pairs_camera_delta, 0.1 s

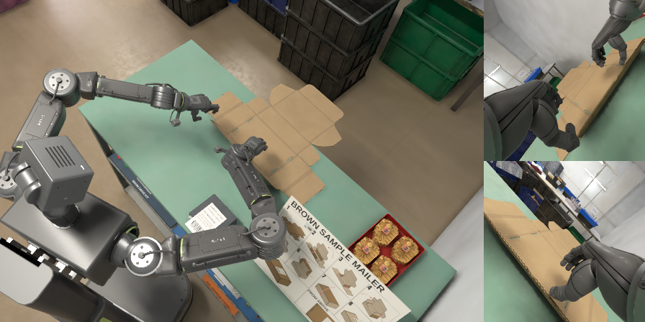R 36 -34 1378, 7 32 94, 56 -79 23, 40, tips 13 13 105, 18 66 105, 3 65 105, -10 66 102, -23 68 91. L -122 -158 1376, 21 39 90, -92 39 4, 25, tips 14 -13 90, 13 -66 92, 5 -36 63, -8 -34 56, -18 -33 50. Base. Camera 2084, 4 -48 -88

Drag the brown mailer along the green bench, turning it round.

R: position x=-12 y=+36 z=+1 rotation rx=+0.1 ry=+3.2 rz=+5.9 grip=-1 thumb thumb_x=+0 thumb_y=+2 thumb_z=+0 index index_x=+0 index_y=-1 index_z=+0 middle middle_x=+0 middle_y=-1 middle_z=+0 ring ring_x=+0 ring_y=-2 ring_z=+0 little little_x=+0 little_y=-2 little_z=+0 | L: position x=+0 y=+0 z=+0 grip=-1 thumb thumb_x=+0 thumb_y=+0 thumb_z=+0 index index_x=+0 index_y=+0 index_z=+0 middle middle_x=+0 middle_y=+0 middle_z=+0 ring ring_x=+0 ring_y=+0 ring_z=+1 little little_x=+0 little_y=+0 little_z=+0 | base forward=+0 left=+0 turn_left=+0.0
